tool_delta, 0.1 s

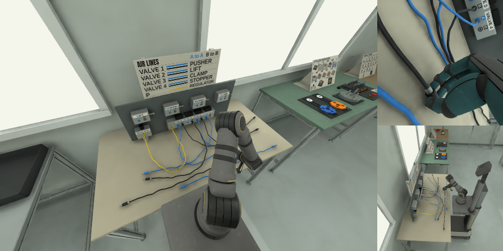R 306 744 434, 24 94 23, -46 -10 88, 9, tips 13 28 104, 20 50 105, 5 49 105. Base. Camera 759, 0 72 69, 100 0 0

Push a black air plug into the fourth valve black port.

R493503478499500498491t502519493i499492497m500491496 B500500500
